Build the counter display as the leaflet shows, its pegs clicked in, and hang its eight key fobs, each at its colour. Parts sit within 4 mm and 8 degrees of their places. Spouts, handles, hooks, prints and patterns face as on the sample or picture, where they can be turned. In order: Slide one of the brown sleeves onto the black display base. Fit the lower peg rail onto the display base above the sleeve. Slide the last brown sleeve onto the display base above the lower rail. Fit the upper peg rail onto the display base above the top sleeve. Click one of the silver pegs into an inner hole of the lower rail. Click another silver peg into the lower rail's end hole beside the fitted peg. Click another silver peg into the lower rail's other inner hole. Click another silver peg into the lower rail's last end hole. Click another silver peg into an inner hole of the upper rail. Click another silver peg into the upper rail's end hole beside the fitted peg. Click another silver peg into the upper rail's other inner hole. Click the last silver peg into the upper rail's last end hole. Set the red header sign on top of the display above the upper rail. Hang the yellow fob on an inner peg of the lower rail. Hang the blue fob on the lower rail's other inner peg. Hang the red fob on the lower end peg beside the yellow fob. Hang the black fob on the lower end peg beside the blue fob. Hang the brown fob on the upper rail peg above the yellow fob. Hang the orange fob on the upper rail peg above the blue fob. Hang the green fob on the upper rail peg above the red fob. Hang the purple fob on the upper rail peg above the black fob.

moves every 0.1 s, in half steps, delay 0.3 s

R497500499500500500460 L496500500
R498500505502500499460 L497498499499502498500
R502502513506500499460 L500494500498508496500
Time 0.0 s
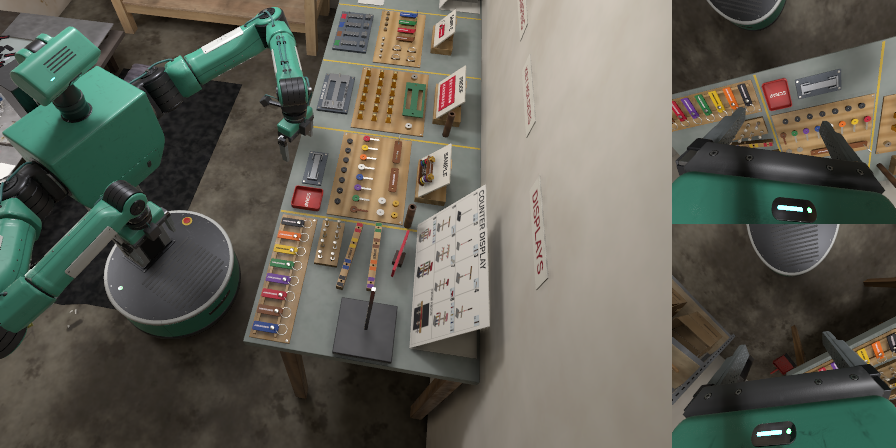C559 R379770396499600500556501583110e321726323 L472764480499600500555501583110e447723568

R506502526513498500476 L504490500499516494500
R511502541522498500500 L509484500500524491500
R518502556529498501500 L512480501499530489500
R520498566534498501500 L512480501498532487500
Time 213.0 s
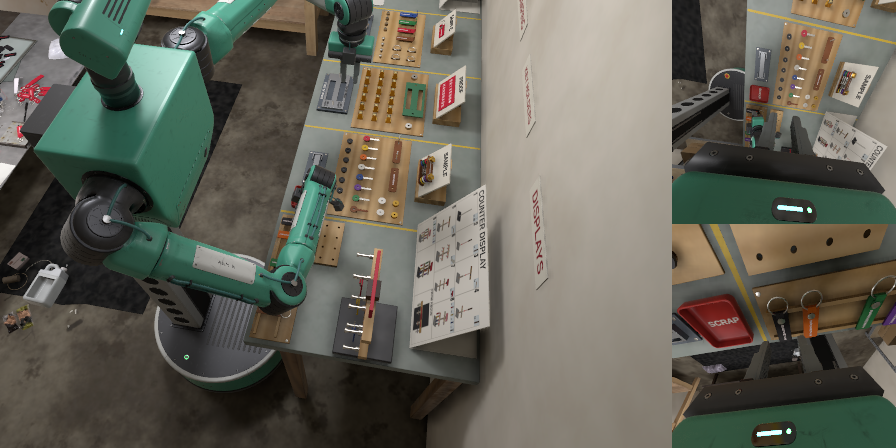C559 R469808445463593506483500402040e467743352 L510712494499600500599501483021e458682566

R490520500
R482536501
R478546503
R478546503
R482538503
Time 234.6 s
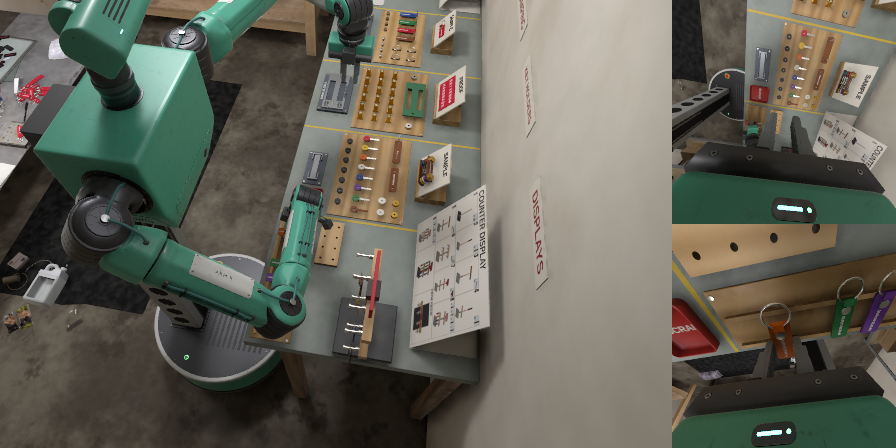C559 R462812430469595505483500402026e467740337 L510712494499600500599501483021e458682566

R530470431493500464500
R530468431493500464500
R530468431493500464500
R530466431493500464500
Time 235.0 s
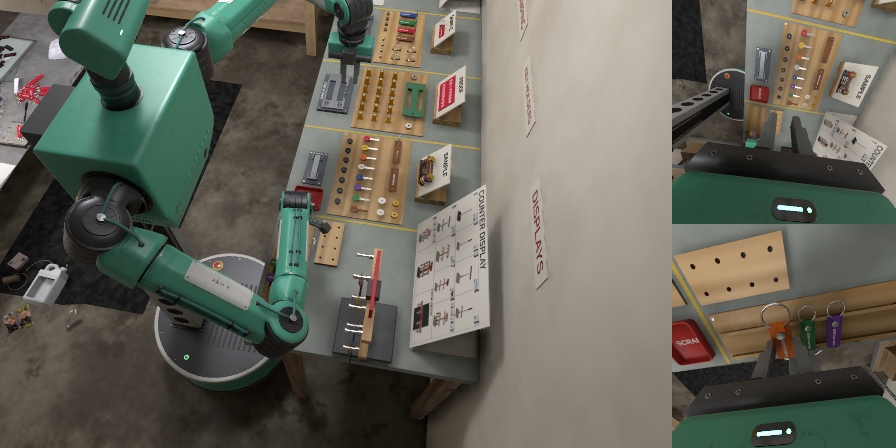C559 R469804415494600501483500402026e469731324 L510712494499600500599501483021e458682566

R530466429493500464500
R530466429493500464500
R530466429493500464500
R530466431495500464500
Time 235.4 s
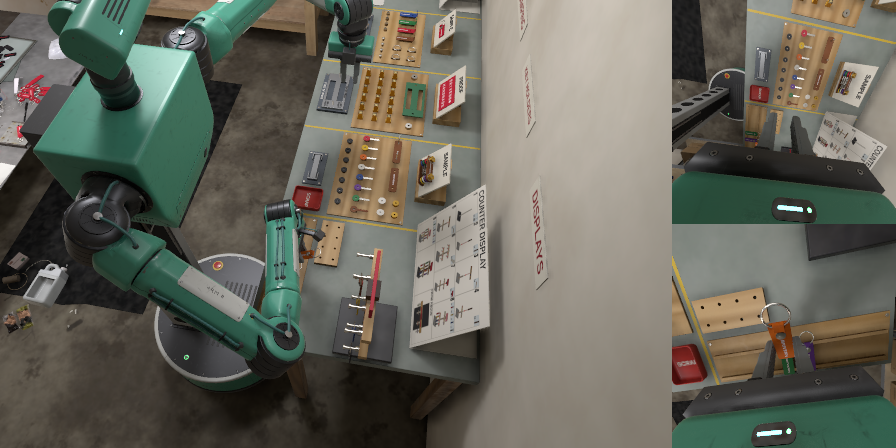C559 R476797400522598496483500402026e468723312 L510712494499600500599501483021e457682566

R530464431493500462500
R528462431493500462500
R528462431493500464500e475470455
R528462431493502464500
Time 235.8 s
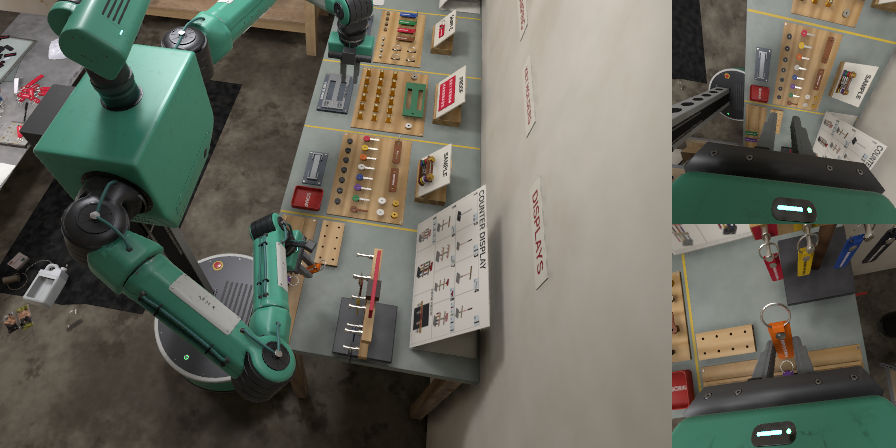C559 R483790385547588492483500401026e464717300 L510712494499600500599501483021e457682566

R528462431495502464500
R526462429495500464500
R526462429493500464500
R526462433493500464500
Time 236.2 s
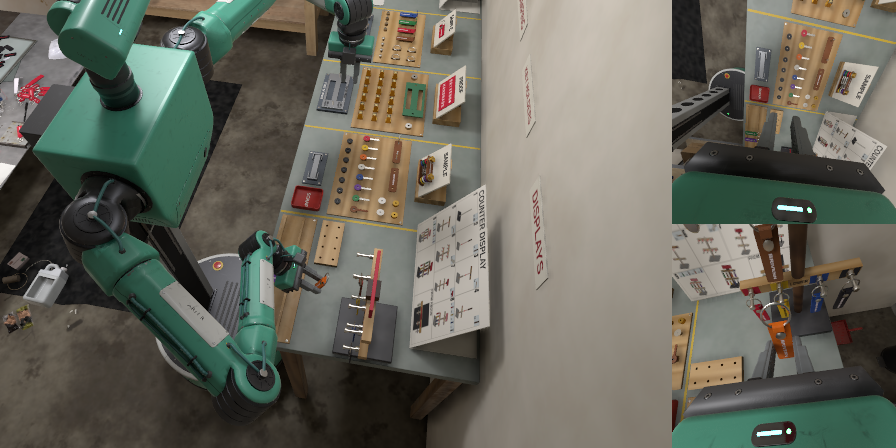C559 R490782370570571487483499402026e458711290 L510712494499600500599501483021e457681566

R532466441495500468500
R537472453495500476500e459500469
R537484469498500486500
R532494485
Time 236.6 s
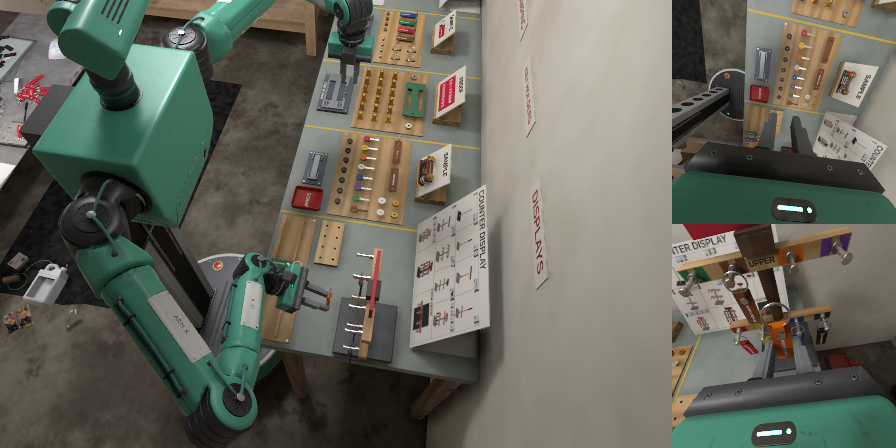C559 R497773355586549485483499402026e448707280 L509712494499600500599501483021e457682566

R518496495500500498500
R504498500
hold
hold
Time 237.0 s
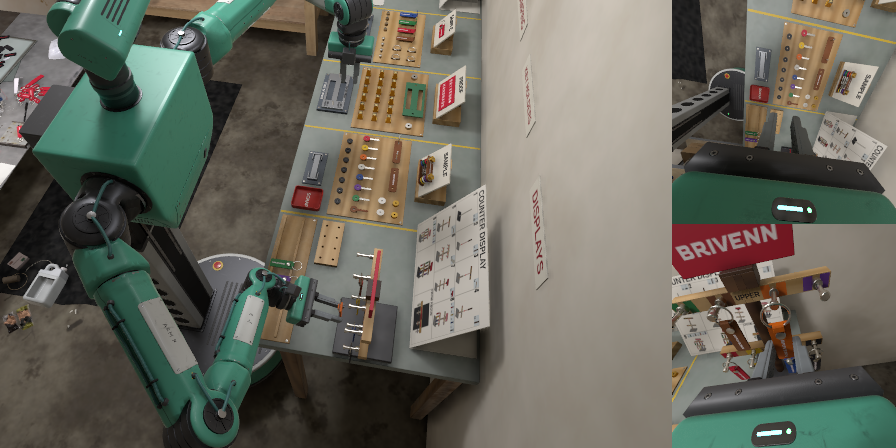C559 R505770347591538484483500402026e442706275 L509712494499600500599501483021e457682566

R508500498
R522500495
R530500493
R530502493
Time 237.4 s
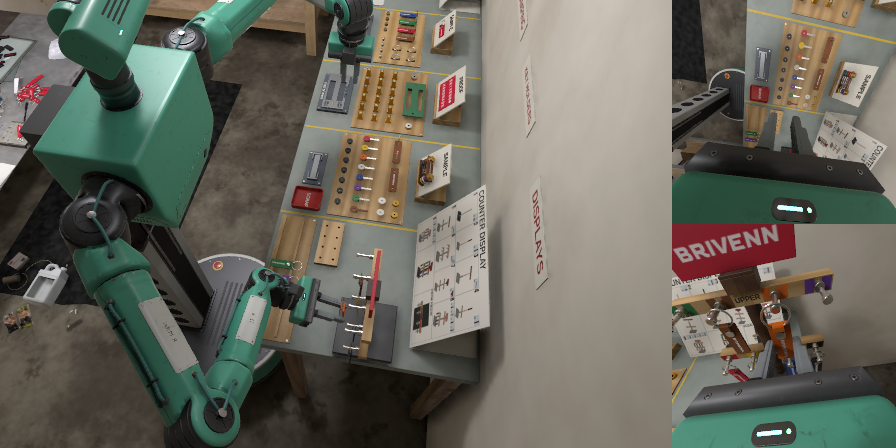C559 R506770347591538484483499402026e443706275 L510712494499600500599501483021e457682566

R522506495
R510508498
R502508498498500500500
R498506500498500500514
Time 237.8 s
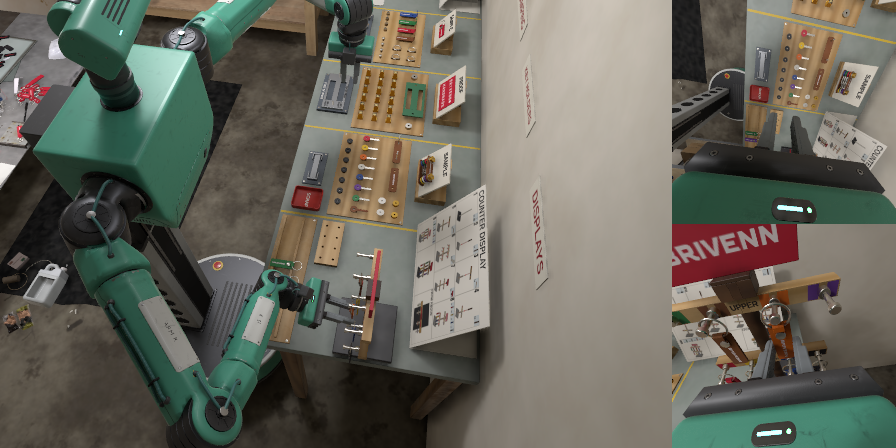C559 R512770346591538484483499402026e444705276 L510712494499600500599501483021e457682566

R498504500
hold
hold
hold
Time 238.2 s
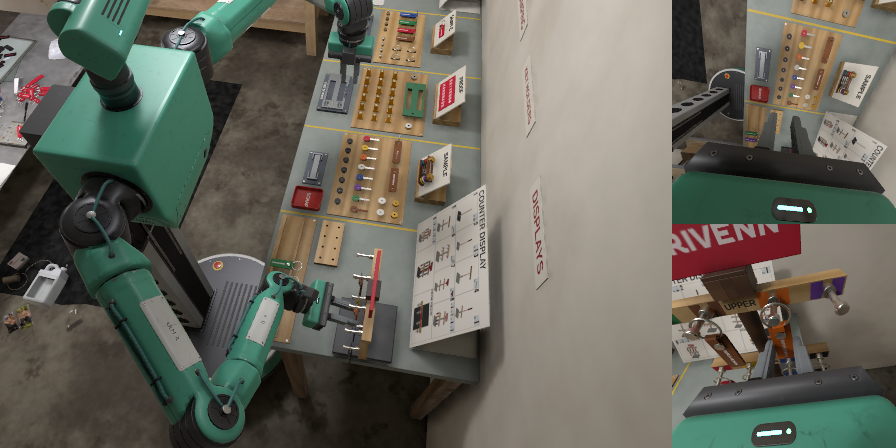C559 R514772346591538483483499402026e445706277 L510712494499600500599501483021e457682566

hold
hold
hold
hold
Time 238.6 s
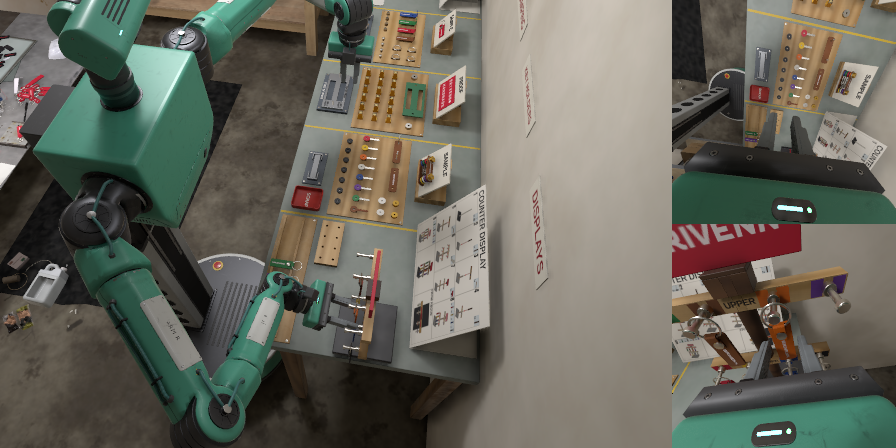C559 R514773346591538483483499402040e445706277 L510712494499600500599501483021e457682566

hold
R482492501
R466486505
R452488514502500506500e498496498
R445492522502500512500
R451506532505500520500
R459522539505502528500
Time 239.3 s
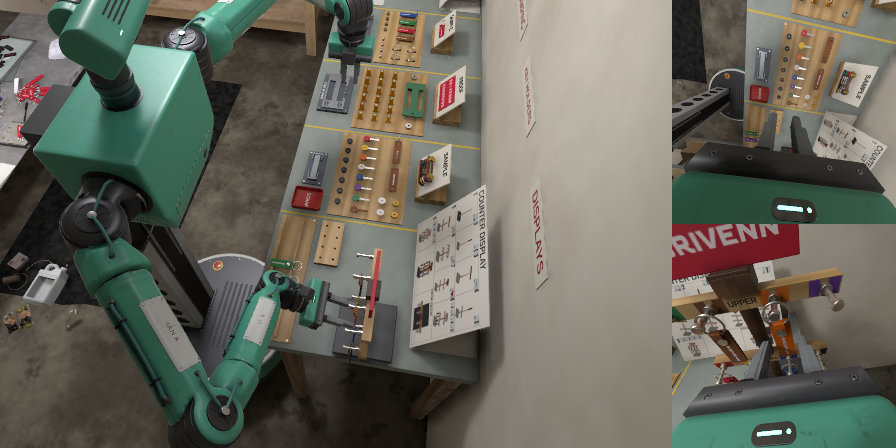C559 R510771346591538483483499402040e444706276 L510712494499600500599501483021e457682566

R465530543505500532500
R465534545507500534500
R467534545507500536500
R465534543507500536500
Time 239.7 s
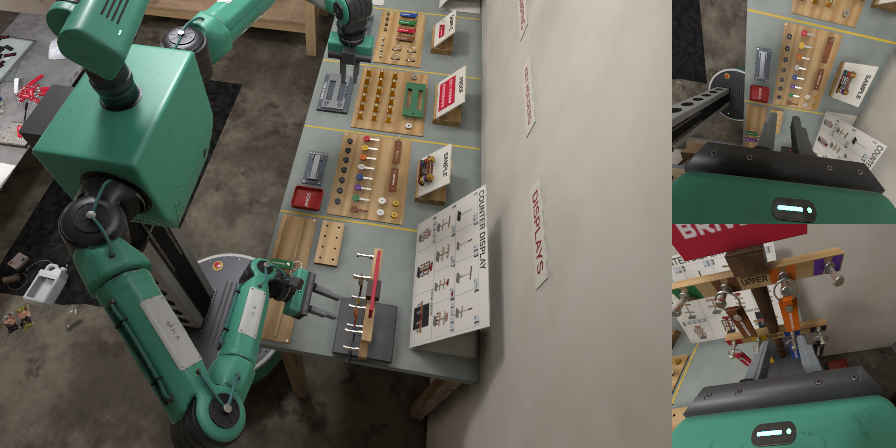C559 R500773353584551484482499402040e446707278 L509712494499600500599501483021e457682566

R465532543507500534500
R465532545505500534500e533506533
R465532545505500536500e533504533
R465532545507500536500
